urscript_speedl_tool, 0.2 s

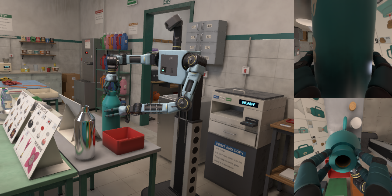R -237 280 1603, 0 100 0, 81 0 58, 51, tips 19 -33 131, 19 34 131, -19 34 131, -19 -34 131. L -227 417 1597, -84 24 48, -49 1 -87, 112, tips 19 74 127, 19 -73 127, -19 -75 126, -19 75 126. Base. Camera 590, 1 19 98, 100 -5 0

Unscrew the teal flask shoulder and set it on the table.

speedl(in_tool([0.000, 0.000, 0.000, 0.00, 0.00, 0.00]), a=5) # right
rq_move(180) # right
set_thumb([0.000, 0.077, -0.021]) # right
set_index([0.000, -0.123, -0.039]) # right
set_middle([0.000, -0.124, -0.039]) # right
set_ring([0.000, 0.123, -0.039]) # right
speedl(in_tool([0.000, 0.000, 0.000, 0.00, 0.00, 0.00]), a=5) # left
rq_move(0) # left
set_thumb([0.000, -0.013, -0.002]) # left
set_index([0.000, 0.025, 0.004]) # left
set_middle([0.000, 0.024, 0.005]) # left
set_ring([0.000, -0.022, 0.003]) # left
set_base([0.000, 0.000, 0.00])
